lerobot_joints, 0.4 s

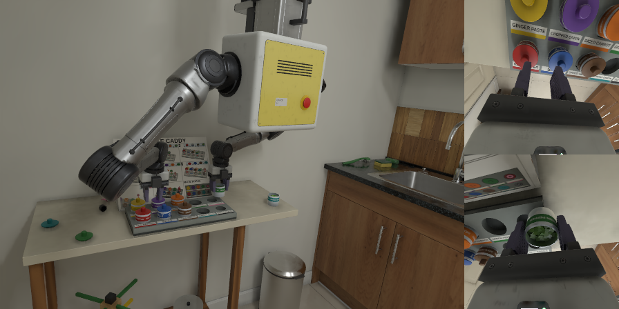R joints 52 22 -105 112 46 -80 108, 294 -34 76, 0 0 -100, -17 -98 0, 51. L joints -20 50 -21 134 29 -85 35, 246 294 115, 12 -2 -99, -17 -99 0, 36. Torso joints 546. Base. Camera -695 699 537, 76 -61 -24, -61 -79 8
{"right_j1.pos": 52.3, "right_j2.pos": 22.5, "right_j3.pos": -104.5, "right_j4.pos": 112.0, "right_j5.pos": 46.2, "right_j6.pos": -79.6, "right_j7.pos": 108.4, "right_grip.pos": 54, "left_j1.pos": -20.4, "left_j2.pos": 49.8, "left_j3.pos": -20.7, "left_j4.pos": 134.4, "left_j5.pos": 29.1, "left_j6.pos": -84.9, "left_j7.pos": 34.7, "left_grip.pos": 39, "t1.pos": 546.2, "forward.pos": 0.0, "left.pos": 0.0, "turn_left.pos": 0.0}

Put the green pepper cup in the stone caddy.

{"right_j1.pos": 51.4, "right_j2.pos": 8.1, "right_j3.pos": -102.2, "right_j4.pos": 100.3, "right_j5.pos": 48.8, "right_j6.pos": -81.8, "right_j7.pos": 109.3, "right_grip.pos": 50, "left_j1.pos": -29.5, "left_j2.pos": 63.5, "left_j3.pos": -7.5, "left_j4.pos": 125.8, "left_j5.pos": 44.9, "left_j6.pos": -71.9, "left_j7.pos": 27.0, "left_grip.pos": 39, "t1.pos": 545.8, "forward.pos": 0.2, "left.pos": 0.0, "turn_left.pos": 0.0}
